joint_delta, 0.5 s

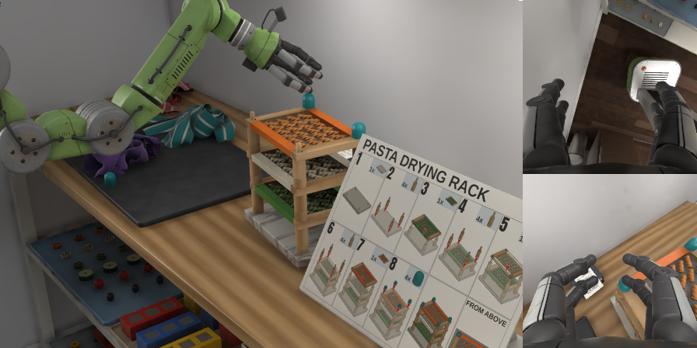R joints 22 18 55 61 119 102 -97, 630 -545 286, 45 -69 -57, -84 -54 0, 37, tips 18 -26 147, 18 26 147, -18 26 146, -18 -26 147. L joints 56 -52 93 77 107 162 142, 246 437 68, 0 0 -100, 0 -100 0, 126, tips 18 74 147, 18 -74 147, -18 -74 147, -18 74 147. Torso joints 691. Base. Camera -744 -1438 803, 73 55 -41, 58 -81 -5

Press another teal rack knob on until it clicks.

R507500484497521479506501t500499500i500500500m500501501r500499500 L495500501499497501503500 B500500500
